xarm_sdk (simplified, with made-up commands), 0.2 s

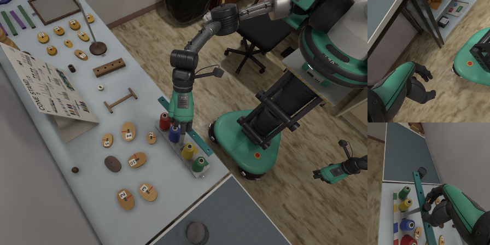R 615 -155 1056, -1 -1 -100, 62 79 -2, 32, tips 15 24 124, 24 70 125, 6 71 125, -10 41 65, -22 40 57. L 118 364 716, -33 8 -94, -91 24 33, 30, tips 15 -24 124, 24 -69 125, 7 -69 126, -10 -40 66, -22 -39 59. Base. Camera 835 40 1698, -31 -28 -91, -78 62 7
right.set_servo_cartesian([614.6, -154.9, 1056.3, -179.0, -0.1, 141.8])
right.set_gripper_position(283)
right.move_thumb(14.7, 23.6, 124.2)
right.move_index(24.1, 70.4, 125.4)
right.move_middle(6.0, 70.6, 125.2)
right.move_ring(-9.7, 40.8, 64.7)
right.move_little(-21.6, 39.8, 57.1)
left.set_servo_cartesian([118.0, 364.1, 716.4, 160.5, -0.6, -104.8])
left.set_gripper_position(269)
left.move_thumb(15.0, -23.9, 124.4)
left.move_index(23.9, -69.3, 125.4)
left.move_middle(6.6, -69.3, 125.5)
left.move_ring(-9.8, -40.5, 66.2)
left.move_little(-21.7, -39.3, 59.2)
base.move(0.0, 0.0, 0.0)

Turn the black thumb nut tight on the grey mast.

right.set_servo_cartesian([615.1, -153.2, 1058.0, -180.1, -0.2, 164.8])
right.set_gripper_position(284)
right.move_thumb(14.8, 23.4, 124.2)
right.move_middle(6.0, 70.7, 125.2)
right.move_ring(-9.7, 40.5, 65.5)
right.move_little(-21.6, 39.8, 59.1)
left.set_servo_cartesian([118.1, 364.2, 716.3, 160.5, -0.6, -104.8])
left.set_gripper_position(273)
left.move_thumb(14.8, -24.0, 124.4)
left.move_middle(6.6, -69.4, 125.5)
left.move_ring(-9.8, -40.5, 65.9)
left.move_little(-21.5, -39.3, 59.3)
base.move(0.0, -0.2, 0.0)
